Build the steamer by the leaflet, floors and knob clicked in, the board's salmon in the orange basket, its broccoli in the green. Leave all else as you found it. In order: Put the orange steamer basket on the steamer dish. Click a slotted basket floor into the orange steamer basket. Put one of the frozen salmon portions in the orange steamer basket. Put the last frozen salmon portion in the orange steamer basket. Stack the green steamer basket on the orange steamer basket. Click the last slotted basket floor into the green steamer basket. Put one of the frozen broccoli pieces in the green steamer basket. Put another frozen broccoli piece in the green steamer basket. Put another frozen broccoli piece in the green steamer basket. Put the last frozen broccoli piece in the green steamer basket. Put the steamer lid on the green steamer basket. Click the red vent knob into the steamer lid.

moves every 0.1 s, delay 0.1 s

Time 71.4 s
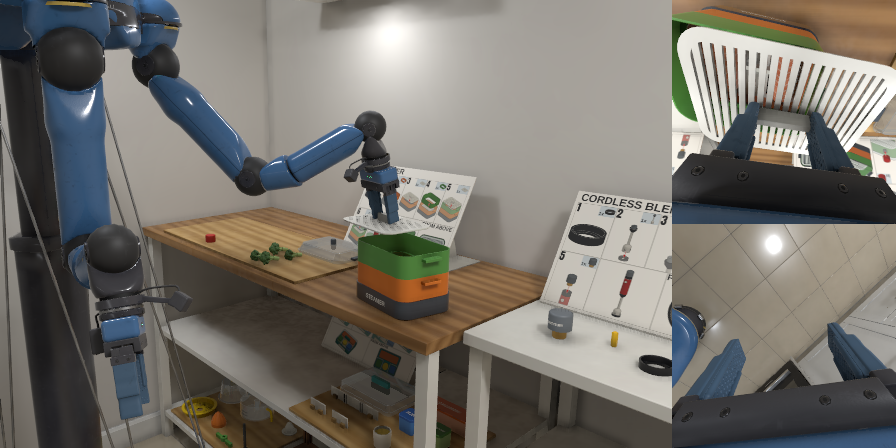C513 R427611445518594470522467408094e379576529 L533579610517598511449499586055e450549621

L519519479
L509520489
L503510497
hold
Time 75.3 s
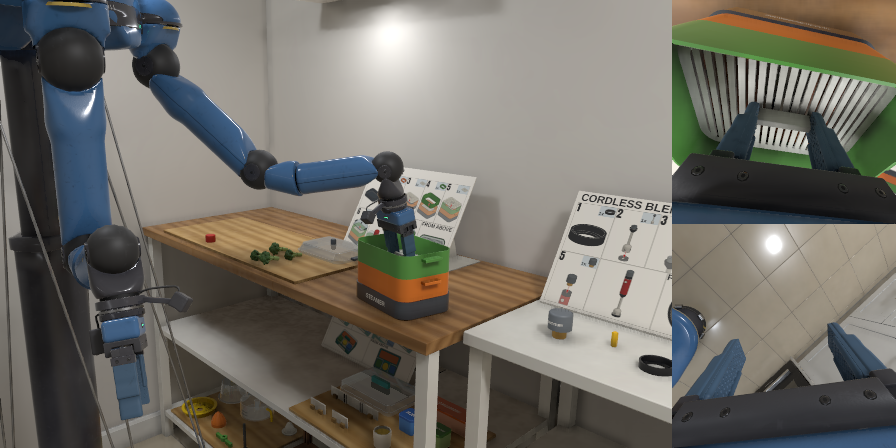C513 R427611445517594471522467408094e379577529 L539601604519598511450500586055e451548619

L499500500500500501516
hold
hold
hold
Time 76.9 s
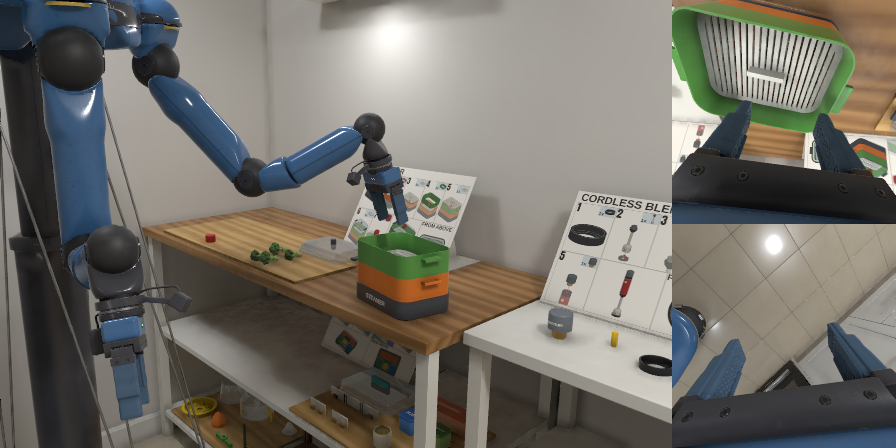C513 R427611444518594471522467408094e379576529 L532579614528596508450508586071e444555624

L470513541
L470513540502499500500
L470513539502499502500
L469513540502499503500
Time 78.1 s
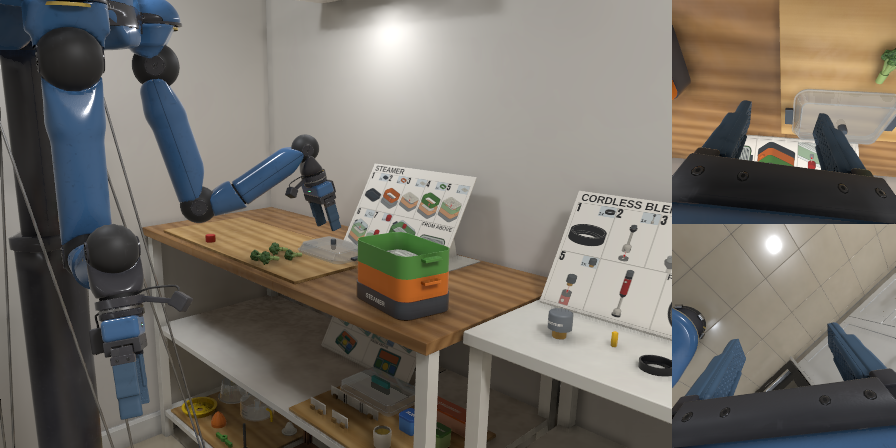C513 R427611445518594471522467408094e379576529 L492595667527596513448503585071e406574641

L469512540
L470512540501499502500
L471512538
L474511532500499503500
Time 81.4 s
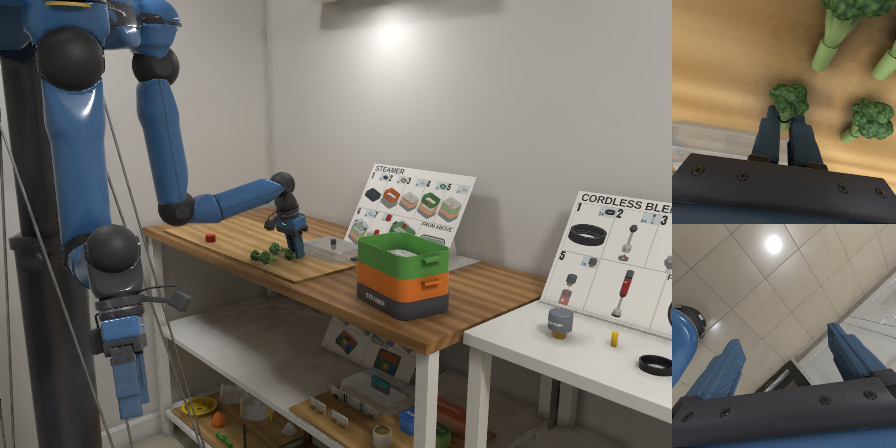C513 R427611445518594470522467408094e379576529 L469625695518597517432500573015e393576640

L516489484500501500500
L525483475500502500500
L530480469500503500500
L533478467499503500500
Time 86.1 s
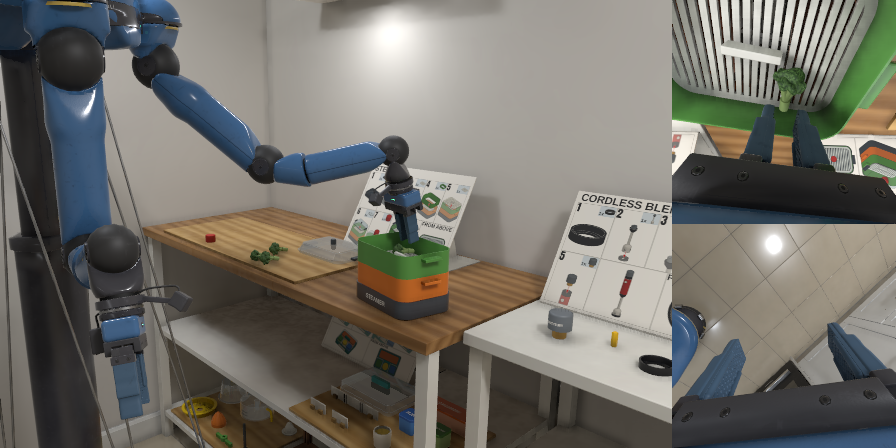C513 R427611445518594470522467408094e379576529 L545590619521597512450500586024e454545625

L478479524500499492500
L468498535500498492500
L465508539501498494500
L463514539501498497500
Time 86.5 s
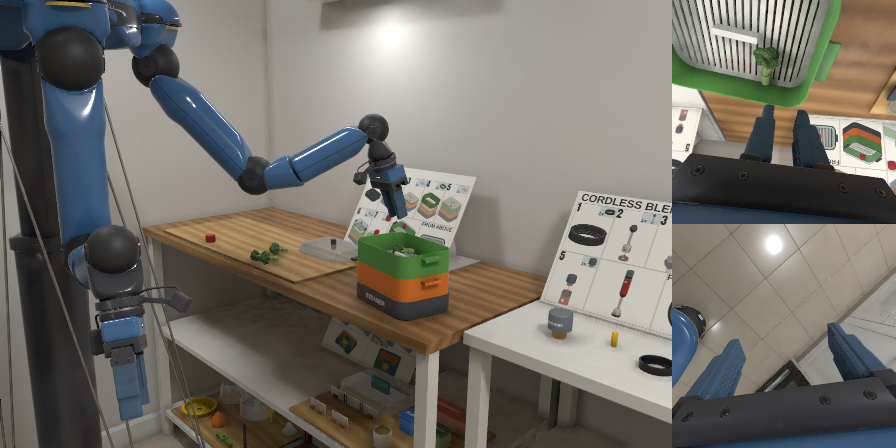C513 R427611444518594471522467408094e379577529 L536579628531594512449506586024e445555629

L462516539502497500500
L462515539502497502500
L462515539502497502500
L462515539501497503500
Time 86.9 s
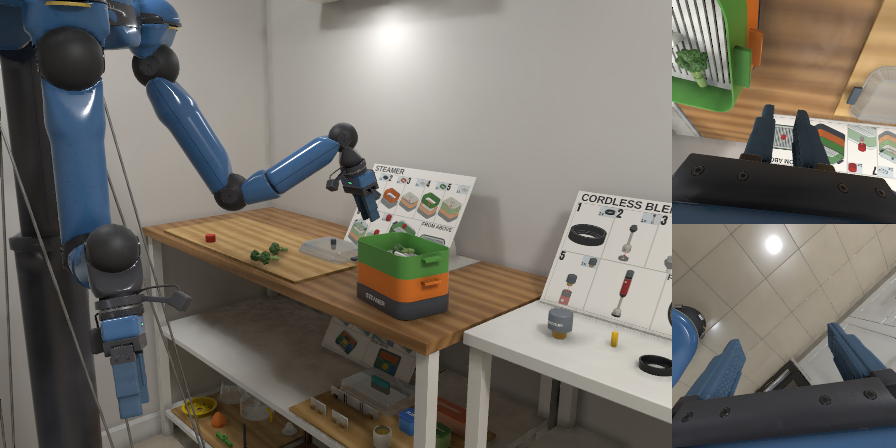C513 R427611445518594470522467408094e379576529 L520585645532593515446505584024e429566636

L462515539501497503500
L462515539501497502500
L462515539501498503500
L462514538501498503500
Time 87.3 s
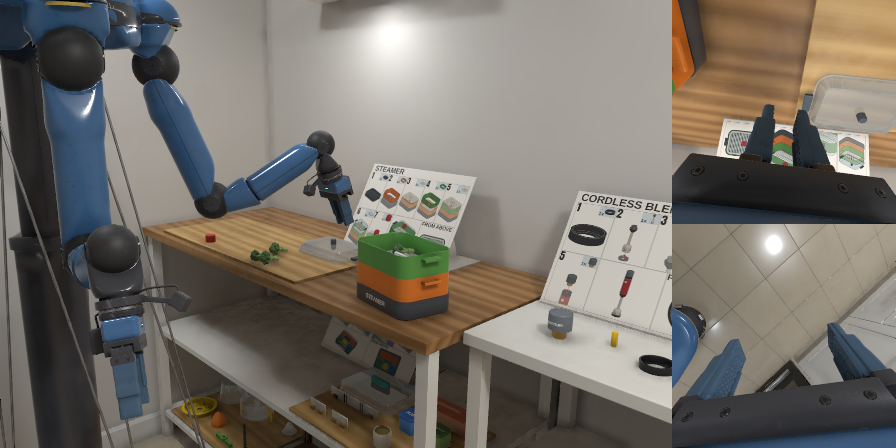C513 R427611445518594470522467408094e379576529 L503592662529594518442502582024e415572641

L462514537501497502500
L463515538501497501500
L463515538501497501500
L463514538501498500500
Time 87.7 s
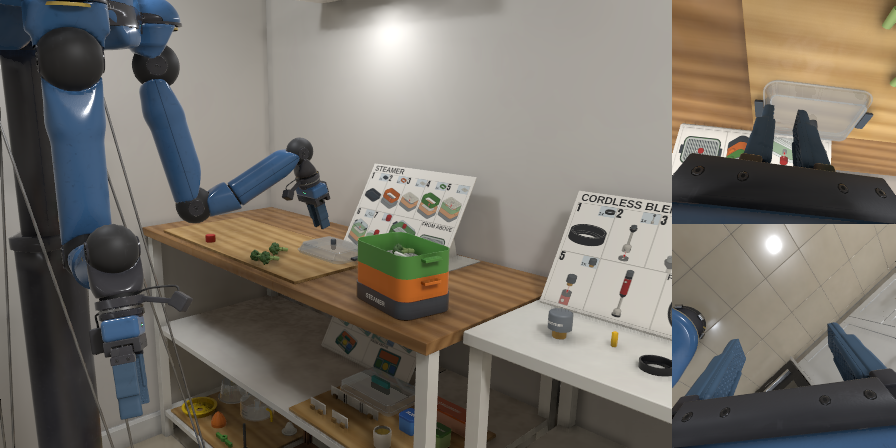C513 R427611445518594471522467408094e379576529 L486598679525595519439500580024e403575642

L463513538501498499500
L463514539501497499500
L463514538501497499500
L466513535501498499500
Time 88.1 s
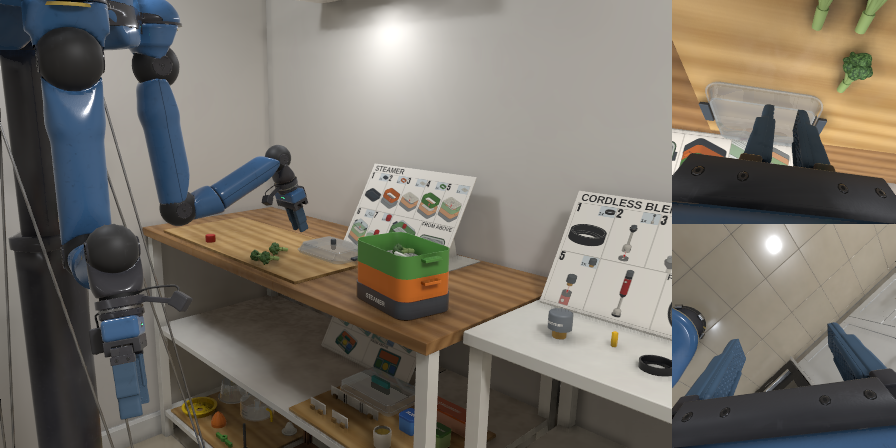C513 R427611445518594471522467408094e379576529 L470604696526594521437500577024e393576641

L471511530501498500500
L480507521
L492503509501499500500
hold
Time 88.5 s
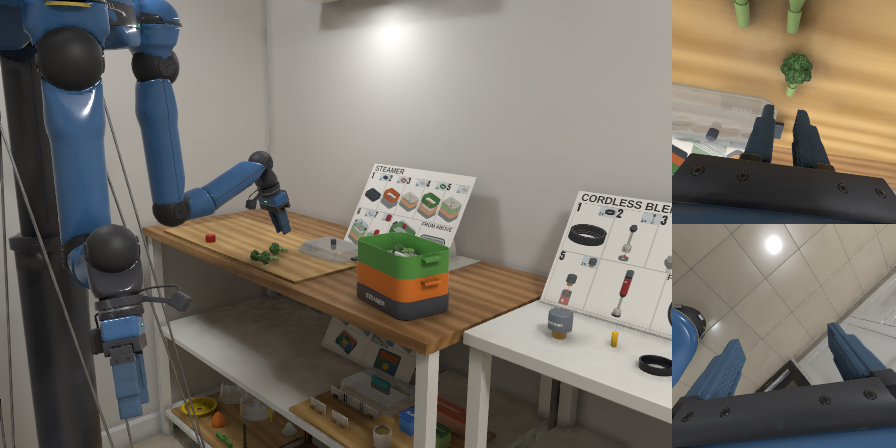C513 R427611445518594470522467408094e379576529 L457609709526594522435500576024e390576640

hold
hold
L500516501500499500505
L500532502
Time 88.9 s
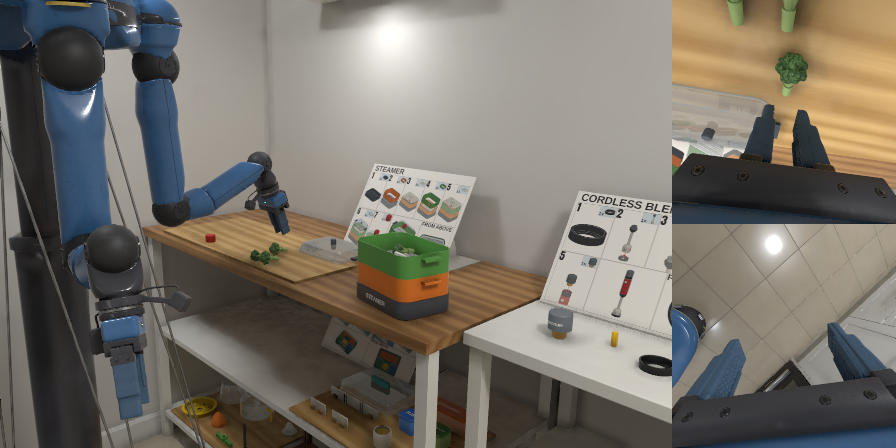C513 R427611445518594470522467408094e379576529 L457609709526594523434500575024e389576639

L500535501500499500500
L501529501500498500500
L501516500
L500504500
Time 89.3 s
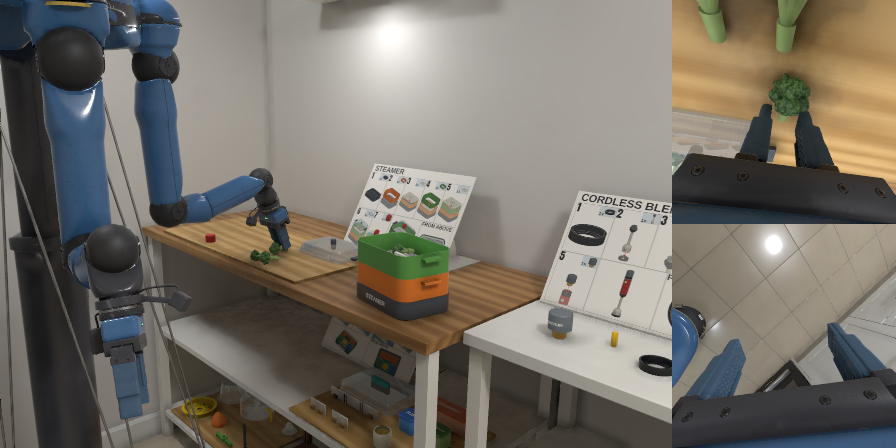C513 R427611445518594470522467408094e379576529 L457623710525594523433500574029e388576638

hold
hold
L500500500
hold
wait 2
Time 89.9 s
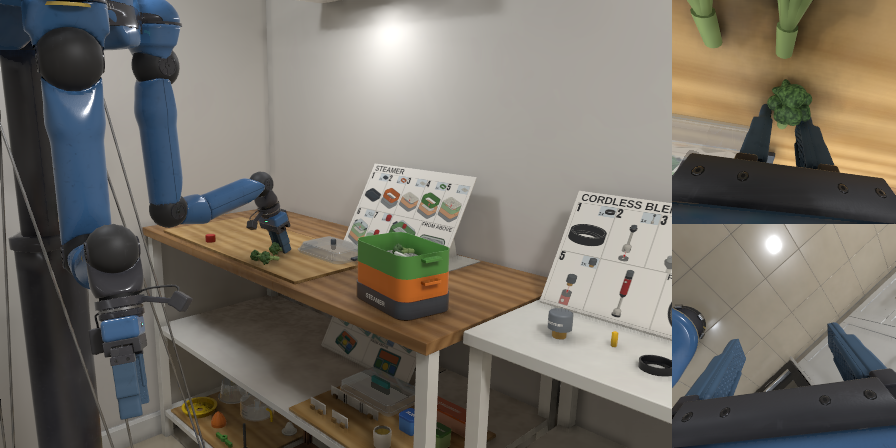C513 R427611445518594470522467408094e379576529 L457625710525594523432500574029e388576638

L500499500500500500471
hold
L500500500
hold
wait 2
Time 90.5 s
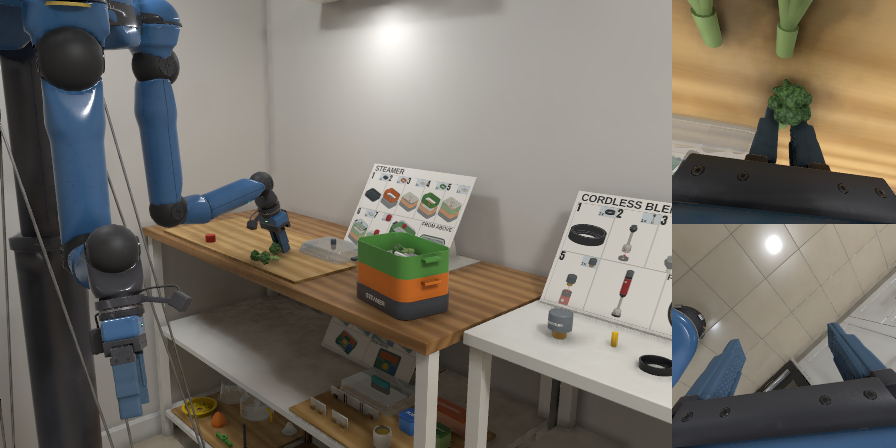C513 R427611445518594470522467408094e379576529 L457625710525594523432500574012e388576638

hold
hold
L505497493500502501500
L515491482500506501500
L524486472500509501500
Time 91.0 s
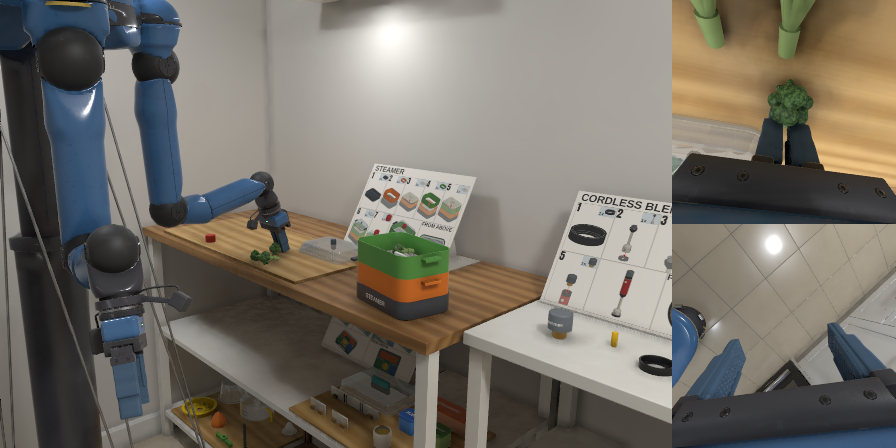C513 R427611445518594470522467408094e379576529 L458624709525594523433500575010e388576638

L530483465499510502500
L532481462499511502500
L533481461498512501500
L533482461498513501500
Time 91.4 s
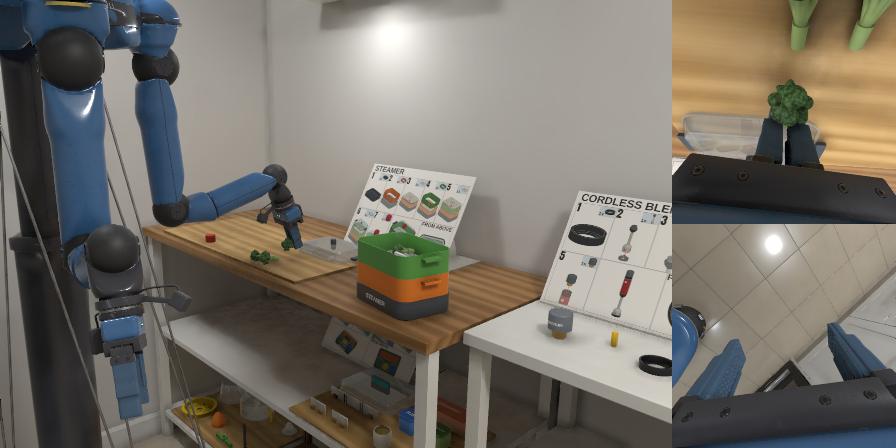C513 R427611445518594470522467408094e379576529 L470617695525595519445498584010e390576639

L532482461499513501500
L532481462499512501500
L533481462499512501500
L533481461499512501500
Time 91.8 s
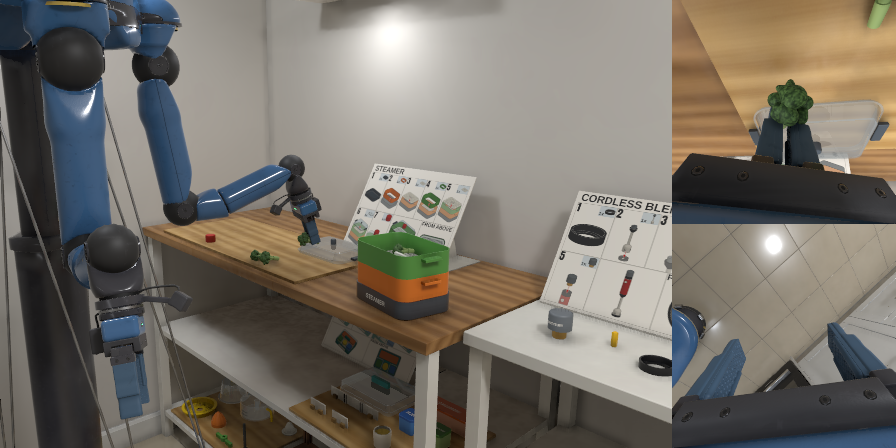C513 R427611445518594470522467408094e379576529 L484609678527595513462498592010e398576641

L533482461499512501500
L533481461498512500500
L532481461498512500500
L532481462499512500500
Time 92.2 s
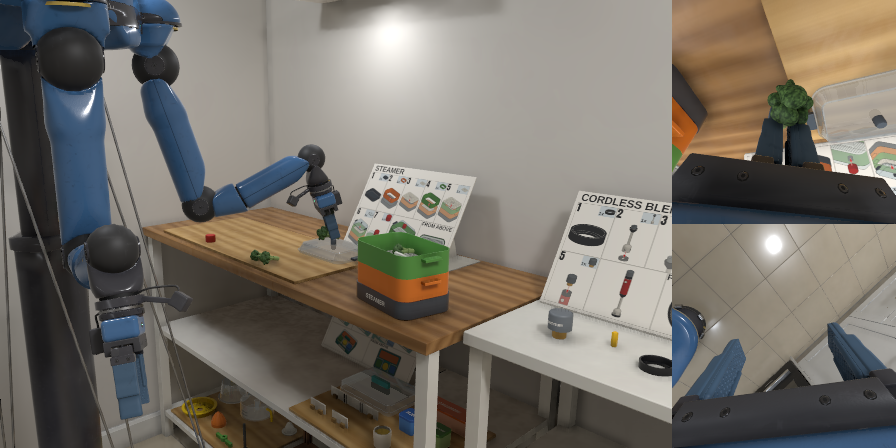C513 R427611445518594470522467408094e379576529 L499601660527596507479499598010e410573641

L532481462499512500500
L532481462499512500500
L532481461499512499500
L533481461499512499500
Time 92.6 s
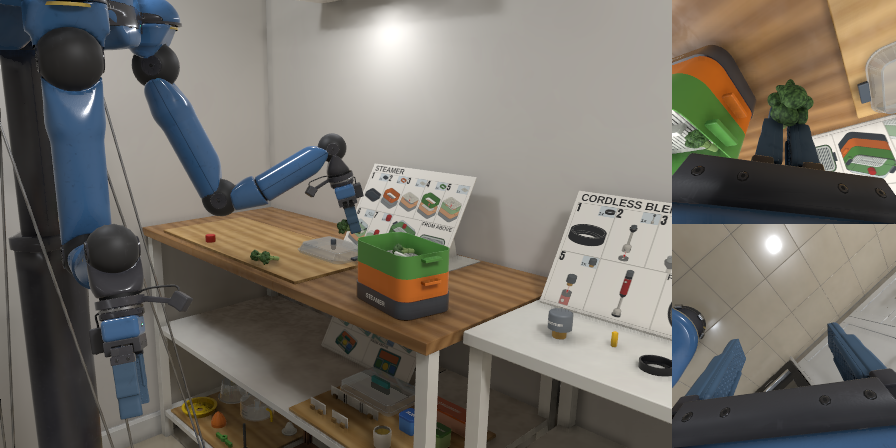C513 R427611445518594470522467408094e379576529 L514593643527596501498500600010e424568638

L532481462499512499500
L532481462500512498500
L532481462500512498500
L532480461499512499500
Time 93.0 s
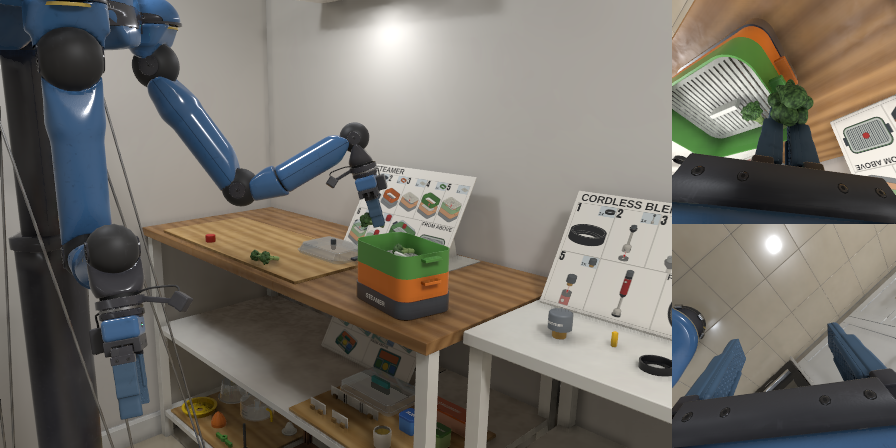C513 R427611445518594470522467408094e379576529 L528584626529596495516500599010e438560633

L532480461499512498500
L532482462499512498500
L532484461499512498500
L532493462499512497500
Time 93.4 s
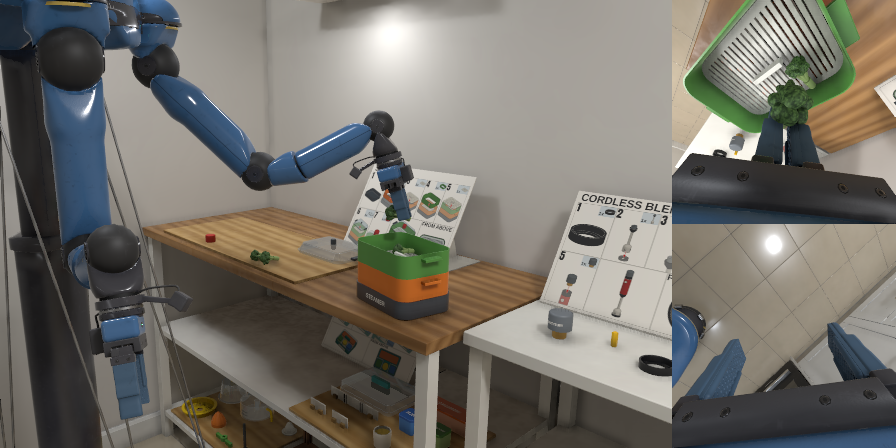C513 R427611445518594470522467408094e379576529 L543576609529595489534501594010e452548626

L530508465500511497500
L522521474500508498500
L511530488
L503526497499501499500
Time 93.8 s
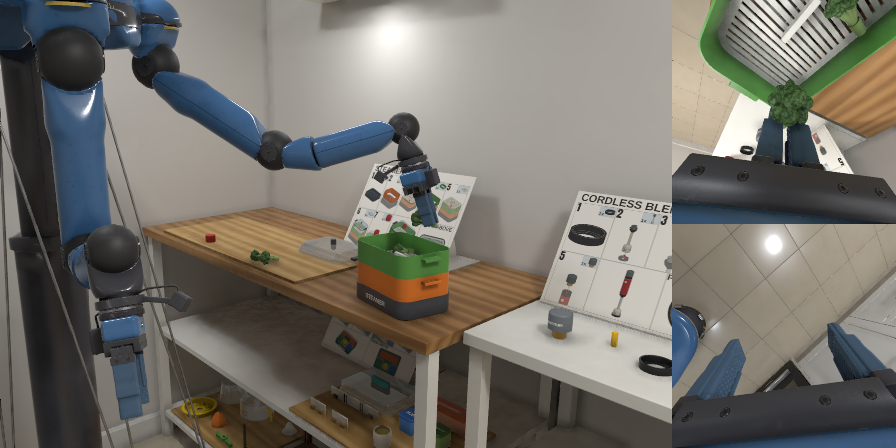C513 R427611445518594470522467408094e379576529 L555579594529594484549500587010e461535620

L499513501
hold
hold
hold
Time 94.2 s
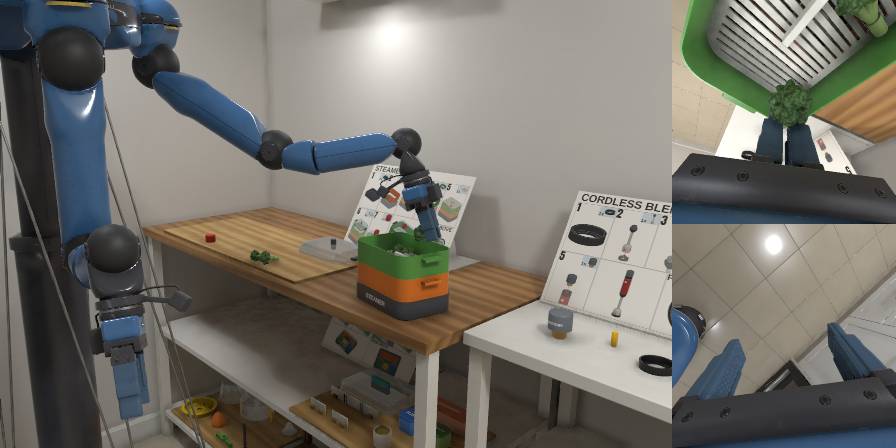C513 R427611445518594470522467408094e379576529 L556586593530594483550500587010e461536620

L500500500
L500503500
L500516501
L500529501
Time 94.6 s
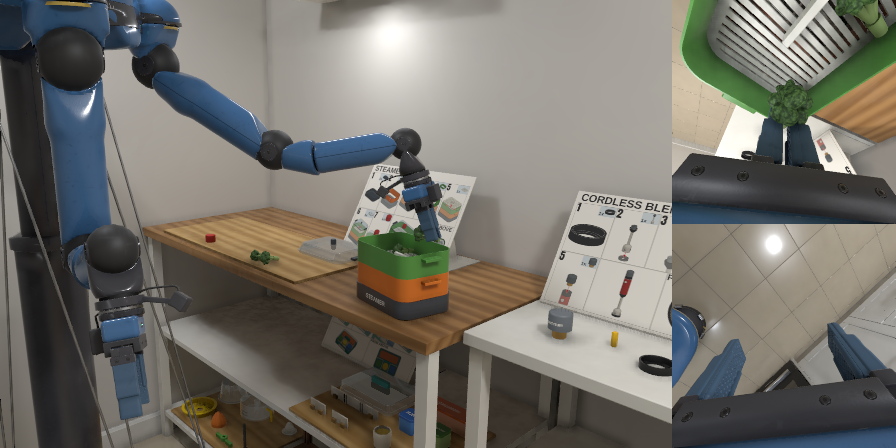C513 R427611445518594470522467408094e379576529 L556586593529594483550500587010e461536620

L500532501500500499500
L500528501
L500517500
L500504500
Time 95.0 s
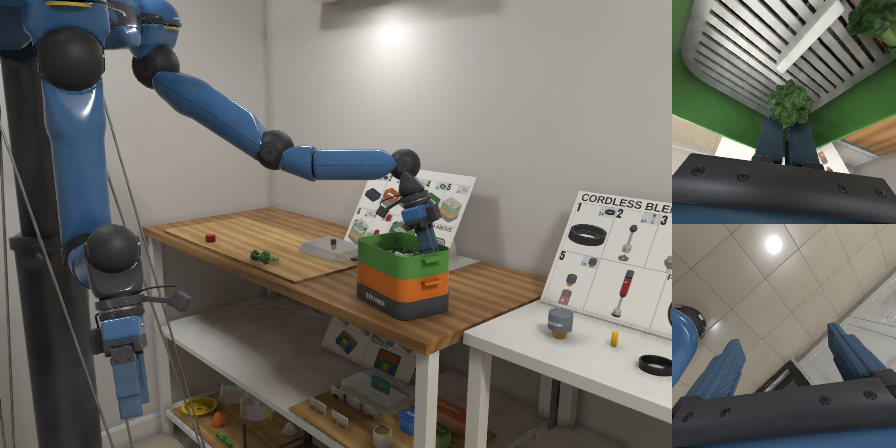C513 R427611445518594470522467408094e379576529 L556599593530594483550500587010e461536620

hold
hold
L500500500500500500514
hold
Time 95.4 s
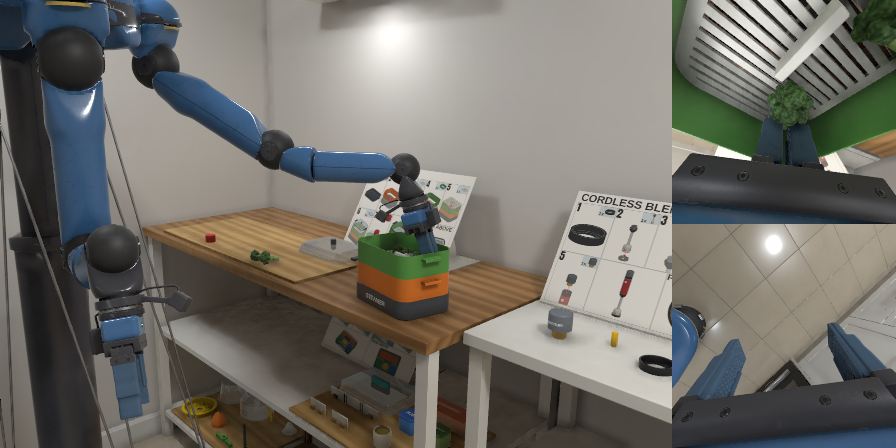C513 R427611445518594470522467408094e379576529 L556600593530594483550500587010e461536620

hold
hold
hold
hold
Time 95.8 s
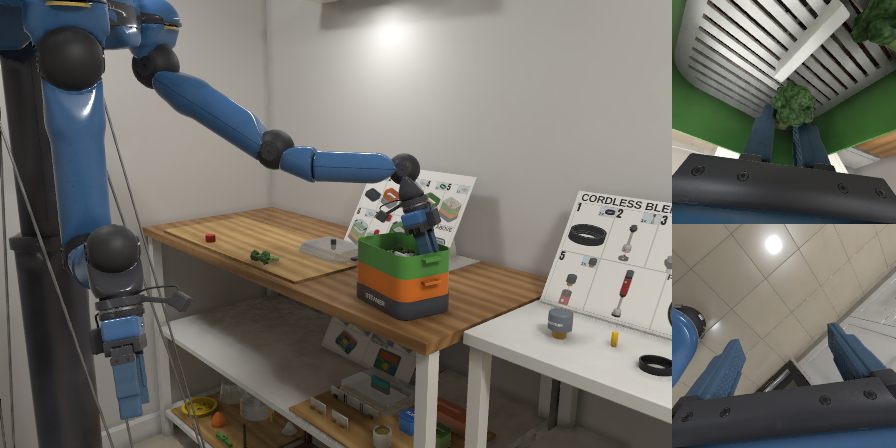C513 R427611445518594470522467408094e379576529 L556601593530594483550500587024e461535620

L500496500
L500482500
L499466500
L499454501500499500500
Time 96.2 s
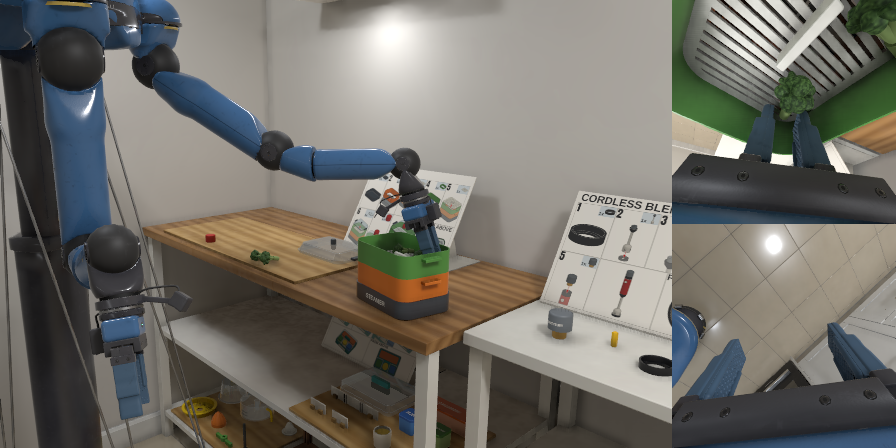C513 R427611445518594470522467408094e379576529 L556593593530594483550500587024e460537620

L496451505500498499500
L485466518500494499500
L472486532499490501500
L466501540499488502500
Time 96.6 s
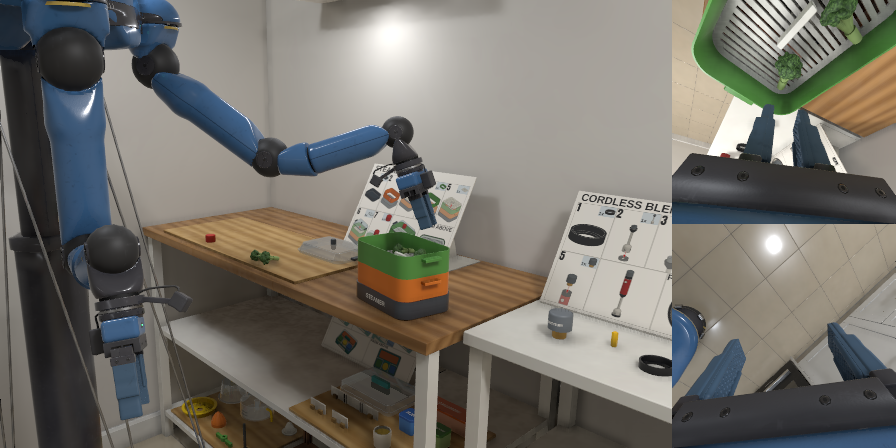C513 R427611444518594471522467408094e379576529 L551578598532593485544499590024e457540622

L464509542499487502500
L464513542499486502500
L464513542500486502500
L463512542500486502500
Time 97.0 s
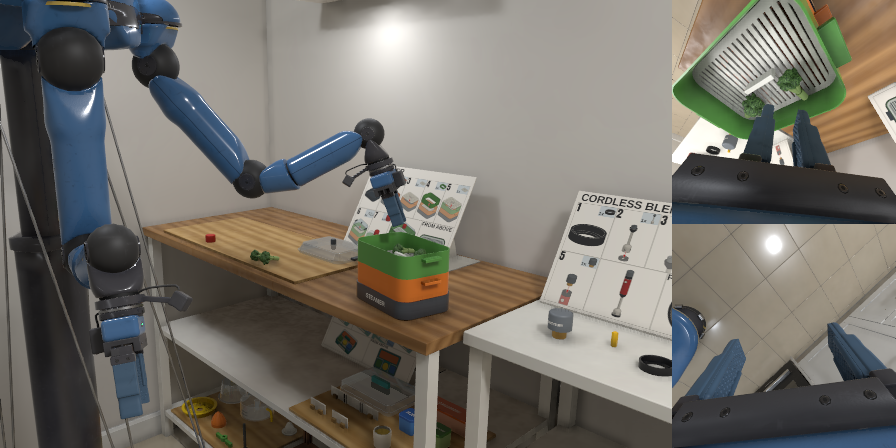C513 R427611445518594470522467408094e379576529 L536582617533594490525502597024e445555629

L463512541500486502500
L464513542500486502500
L464513543500486502500
L463512542500486502500
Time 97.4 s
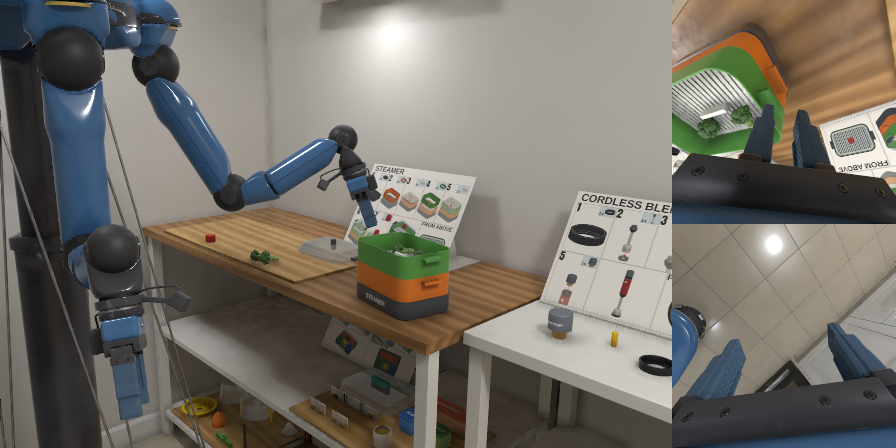C513 R427611445518594471522467408094e379576529 L520587635532595496504502600024e430565636

L463512542500486502500
L464512542500486501500
L464512542500486501500
L463512541501486502500
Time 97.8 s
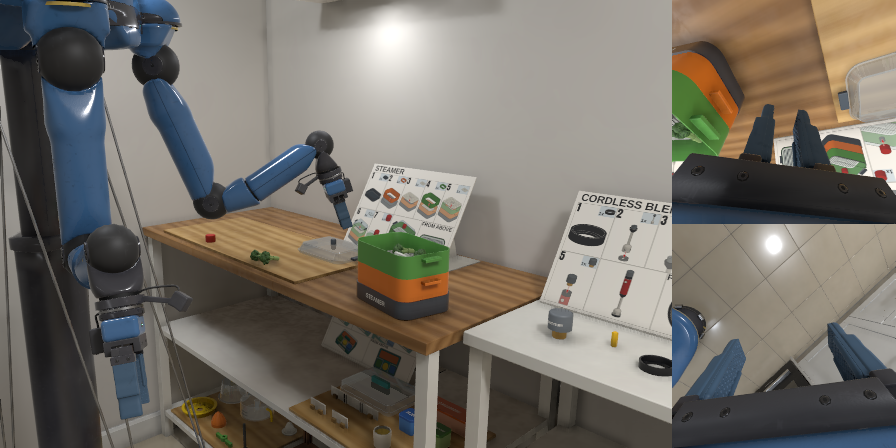C513 R427611445518594470522467408094e379576529 L504592653531595503483503598024e416571640

L463512541501487502500
L464512542501487501500
L464512541501486501500
L464511541501486501500
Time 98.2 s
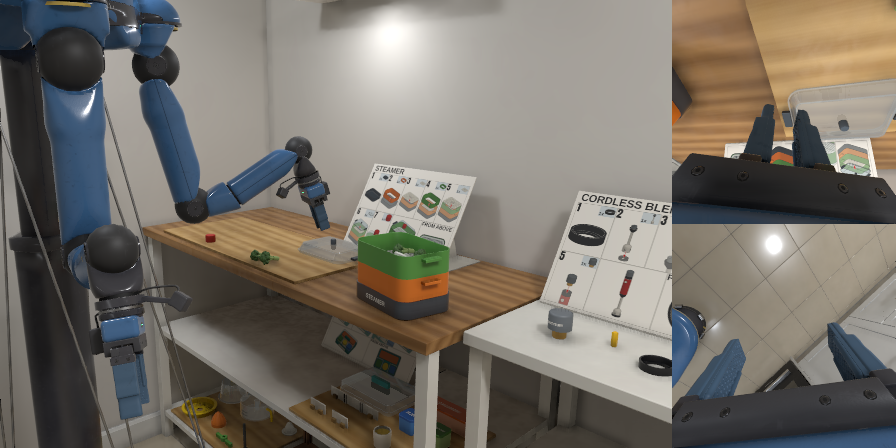C513 R427611445518594471522467408094e379576529 L487597671528595509463502593024e404575642

L464511541501486501500
L464513541501486502500
L465516539500487503500
L472519531499490503500
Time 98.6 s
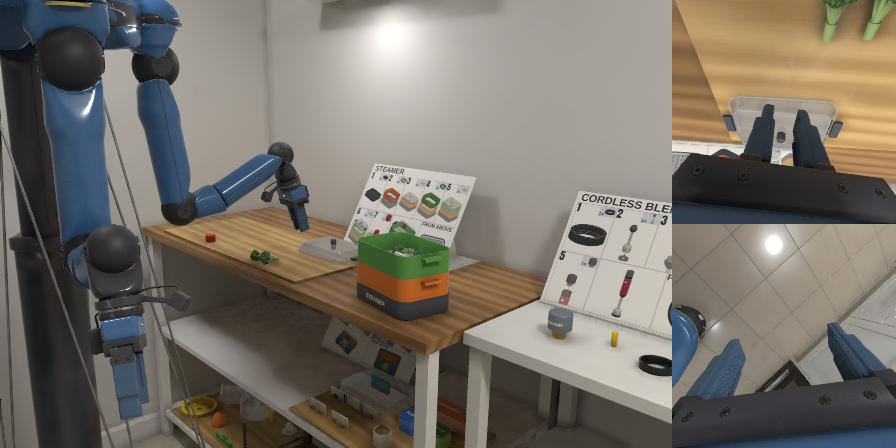C513 R427611445518594471522467408094e379576529 L471603689524596515444501583024e395576641

L480521521499493503500
L490513511499496502500
L497504503
hold
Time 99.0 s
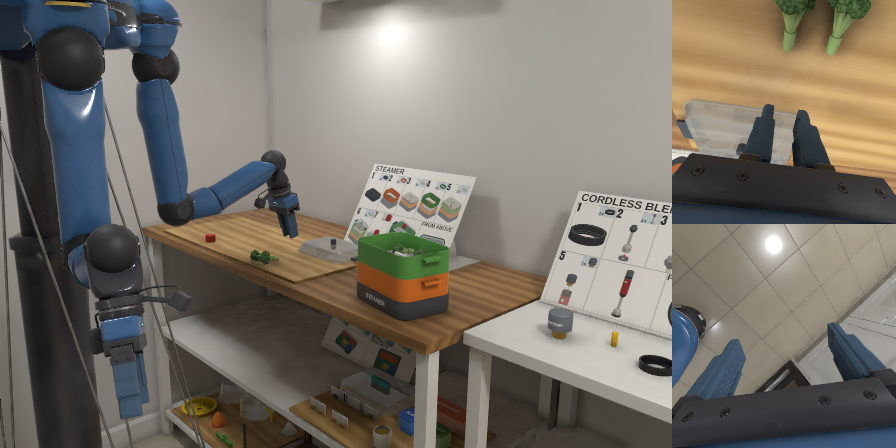C513 R427611445518594470522467408094e379576529 L464609697519597515437500578024e393576641

hold
hold
B496494500
B489486500
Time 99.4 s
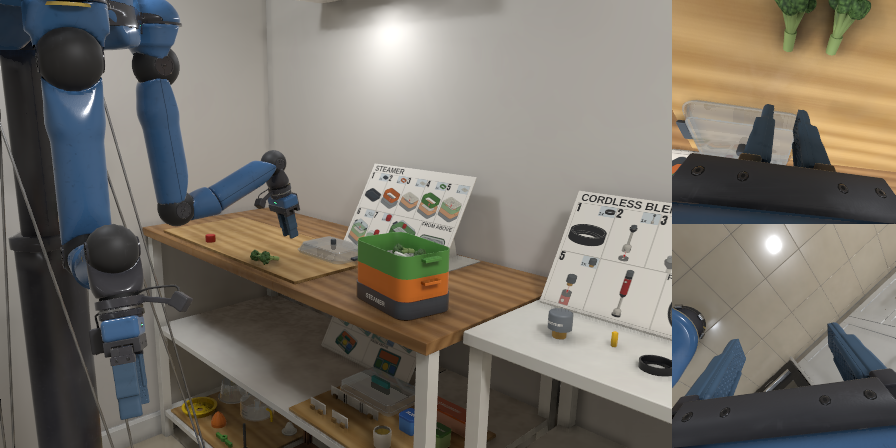C513 R427611445518594470522467408094e379576529 L464610697519597515437500578024e393576641

B482478500
L496496496501500500500 B479474500
B480474500
B485479500
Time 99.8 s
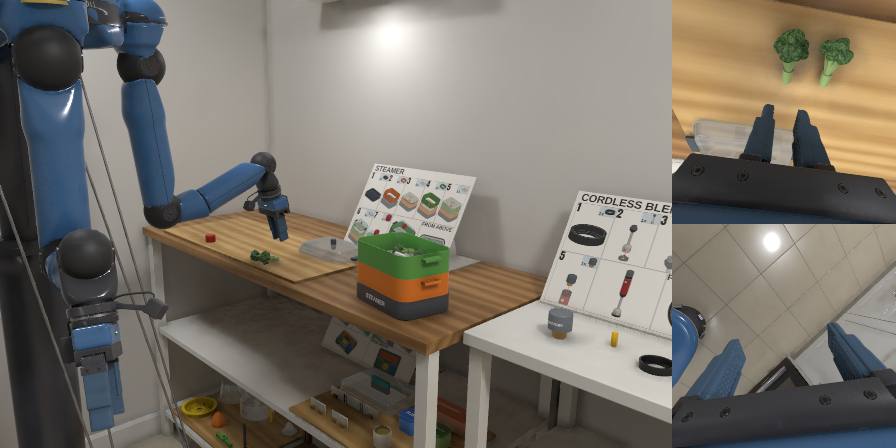C513 R418611435518594470522467408094e372576521 L455610688519597516437500578024e385576633

B492489501
hold
hold
hold
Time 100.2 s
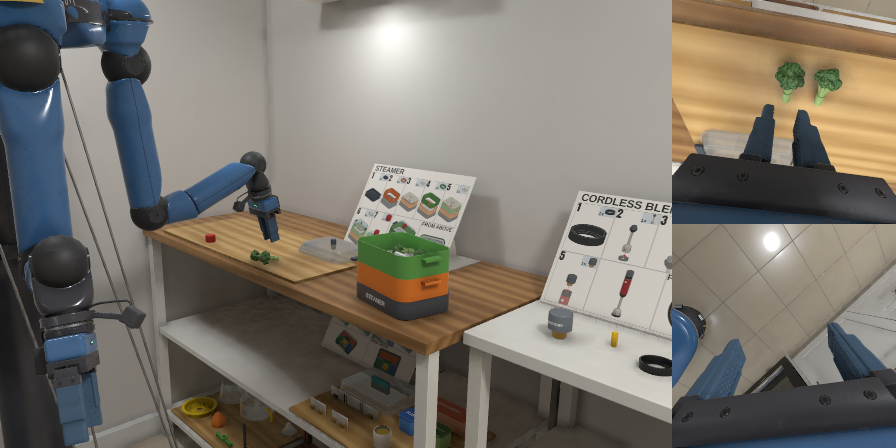C513 R415611431518594471522467408094e367576516 L451609683519597516437499577024e380576627

hold
hold
hold
hold
